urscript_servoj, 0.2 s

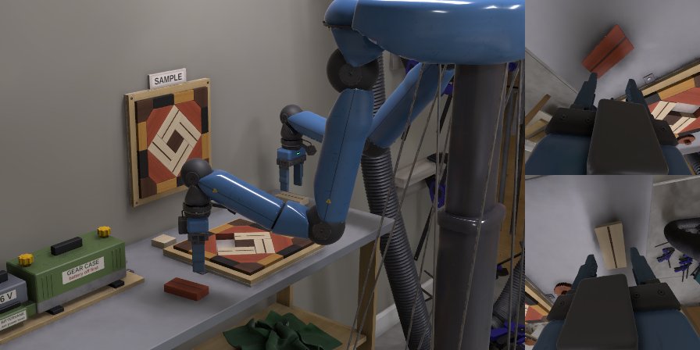R joints 5 32 68 0 -100 -8, 620 -266 60, 0 0 -100, 4 -100 0, 62. L joints 29 3 113 0 -115 17, 395 386 73, 1 0 -100, 72 -70 1, 54. Torso joints 752. Base. Camera -868 1646 852, 61 -73 -30, -76 -64 0
servoj([0.0909, 0.5549, 1.1851, -0.0039, -1.7402, -0.1355]) # right
rq_move(86) # right
servoj([0.4987, 0.0457, 1.9642, 0.0062, -2.0054, 0.3011]) # left
rq_move(109) # left
set_torso([0.752])
set_base([0.000, 0.000, 0.0000])

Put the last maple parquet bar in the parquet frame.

servoj([0.0910, 0.5499, 1.1609, -0.0039, -1.7112, -0.1349]) # right
set_base([0.000, 0.000, 0.0002])
